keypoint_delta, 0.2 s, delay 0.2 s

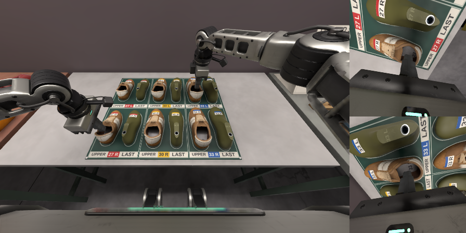R 110 365 469, 0 100 4, -1 4 -100, 0. L -276 376 232, -1 99 10, 3 10 -99, 0. Base. Head 0 53. Camera 447, 0 80 61, 100 0 0

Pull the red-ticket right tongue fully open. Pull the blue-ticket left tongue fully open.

R499514500501498528501500471 L499514500501502484500499516 B500500500
